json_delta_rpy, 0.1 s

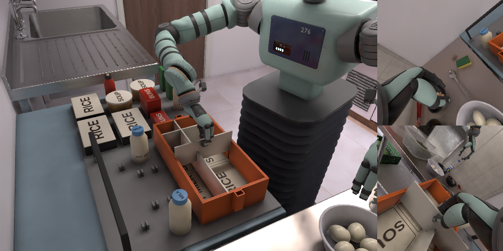R 479 4 117, 4 11 -99, 14 98 11, 0, tips 14 37 103, 18 46 105, 4 46 105. L 459 403 251, 0 0 -100, -100 -9 0, 19, tips 13 -23 105, 18 -55 105, 3 -55 105. Base. Camera 937 476 649, -52 -62 -59, -77 64 0

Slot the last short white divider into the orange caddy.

{"right": {"position": {"x": -1.2, "y": -1.3, "z": -0.6}}}
